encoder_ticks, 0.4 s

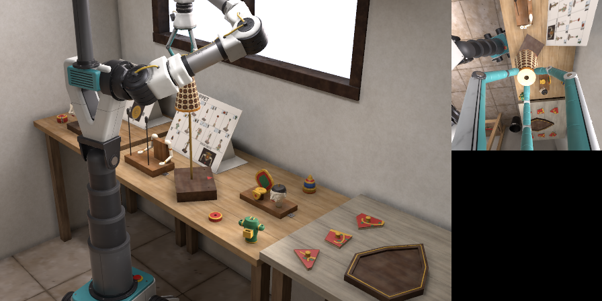R joints 129 52 -91 115 -56 106 -62, 329 -165 531, 1 0 -100, 63 -78 1, 38, tips 0 -26 199, 22 12 199, -21 12 199. Torso joints 398. Base. Camera -1298 -1364 1104, 77 48 -42, 53 -85 0
3519,2641,1018,3355,1408,3253,1346,38,0,-26,199,22,12,199,-21,12,199,398,0,0,2048

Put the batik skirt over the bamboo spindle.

3550,2681,1026,3412,1448,3262,1374,23,0,-7,193,-3,-3,189,3,-3,189,397,0,0,2048
